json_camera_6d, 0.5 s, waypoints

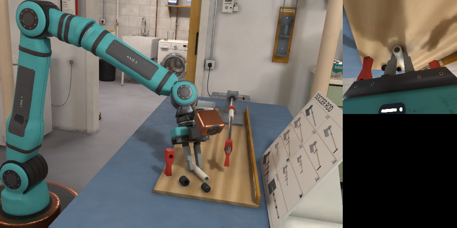R 71 159 1006, 14 97 -19, 91 -6 40, 19. Camera 1264, 6 -96 -29
{"arm": {"position": [0.071, 0.159, 1.006], "rotation": [-0.379, 0.231, 0.896, 0.914, -0.057, 0.401], "gripper": 0.019}}

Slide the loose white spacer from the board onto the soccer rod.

{"arm": {"position": [0.079, 0.139, 0.987], "rotation": [-0.317, 0.233, 0.920, 0.938, -0.071, 0.341], "gripper": 0.000}}
